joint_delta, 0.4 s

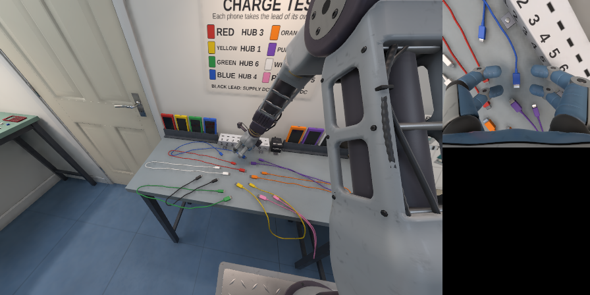R joints -12 39 108 35 23 16, 842 178 889, 19 27 -95, 82 -58 0, 43, tips 19 -29 130, 18 30 131, -18 30 131, -18 -30 130. Torso joints 438. Base. Head 9 42. Camera 281 202 1415, 73 11 -67, 15 -99 0

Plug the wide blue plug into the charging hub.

R493521486508492497486t500504500i500492499m500492499r500507500 B500500500 E500500
